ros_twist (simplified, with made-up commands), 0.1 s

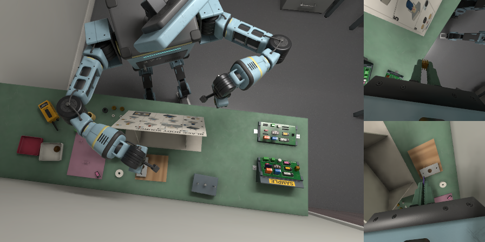R 573 -218 229, 0 -1 -100, 87 -50 1, 3. L 394 196 235, 0 0 -100, -100 9 0, 14. Base. Camera 683 -60 1302, -22 6 -97, 27 96 0

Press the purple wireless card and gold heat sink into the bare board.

right_twist: {linear: {x: 0.000, y: 0.000, z: 0.000}, angular: {x: 0.00, y: 0.00, z: 0.00}}
right_gripper: {position: 0.000}
left_twist: {linear: {x: 0.000, y: 0.000, z: 0.000}, angular: {x: 0.00, y: 0.00, z: 0.00}}
left_gripper: {position: 0.000}
cmd_vel: {linear: {x: 0.043, y: 0.166}, angular: {z: 0.06}}
